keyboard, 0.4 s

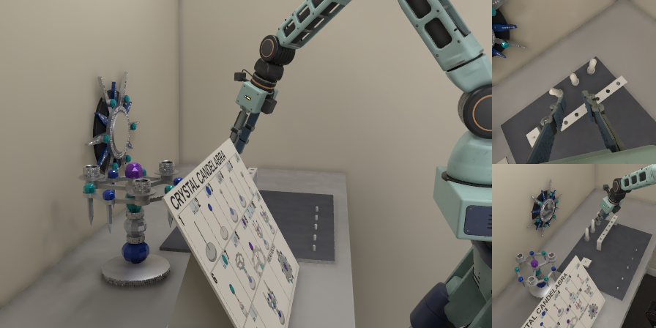R -22 294 1436, -36 91 20, 50 0 86, 40. Base. Camera 1268, 1 23 97, 100 -2 0

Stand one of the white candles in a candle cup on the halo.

> a14 f42 w78 i3 e5 j3
